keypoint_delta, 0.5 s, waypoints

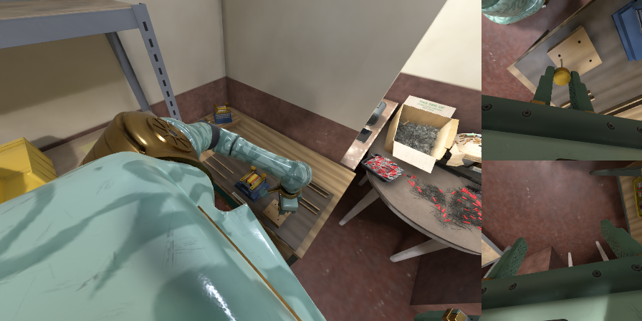R 395 461 -64, 0 100 0, -51 1 86, 110. L 154 588 290, 0 100 0, 5 0 100, 23. Base. Head 60 48. Camera 1547, 0 74 67, 100 0 0

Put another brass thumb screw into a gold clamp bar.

R500500500 L464450543488500472513499524 B500500500 E499500
